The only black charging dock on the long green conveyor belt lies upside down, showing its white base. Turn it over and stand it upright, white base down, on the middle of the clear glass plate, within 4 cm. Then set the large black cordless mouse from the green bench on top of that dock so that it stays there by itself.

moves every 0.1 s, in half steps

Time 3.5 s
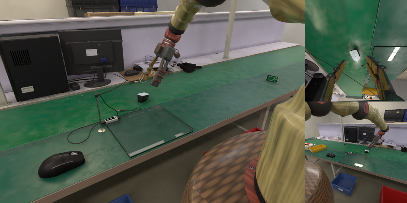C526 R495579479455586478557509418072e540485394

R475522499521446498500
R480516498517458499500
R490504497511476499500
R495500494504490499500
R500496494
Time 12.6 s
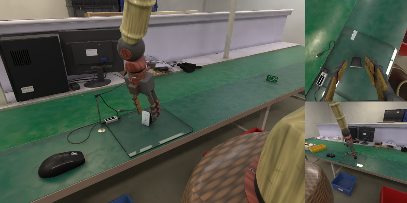C526 R494591419512596525586503448062e514438348

R509498505465500519500
R509500505463500520500
R507500504462500522500
R505502504464500523500
R505504504465502521500
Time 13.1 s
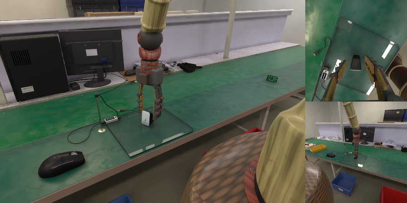C526 R495591421494600495585502448062e521438363

R503504503463500520500
R503504503462500522500
R503506503464500523500
R506508502465500521500
R506508502465500521500
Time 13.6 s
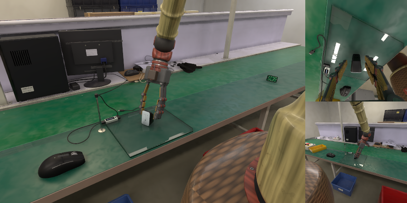C526 R496593422476590464585501447062e529451377

R506508502467502521500
R504506501470502518500
R502506499477500514500
R502502499485500510500
hold
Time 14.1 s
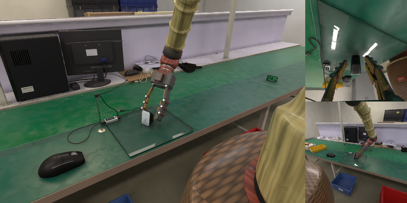C526 R497595423465577446584501446062e534467386

R499496498
hold
hold
R501498498
hold
R499498498
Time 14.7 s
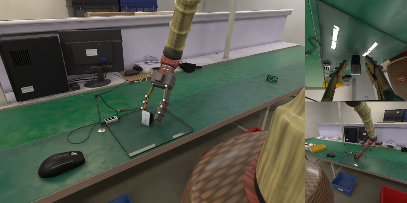C526 R497595423465577446584501446062e534468387

R497498497
hold
hold
hold
R499496498500500500464
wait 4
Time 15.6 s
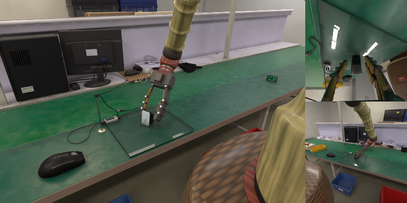C526 R496595423465577446584501446058e534468387

hold
hold
hold
hold
hold
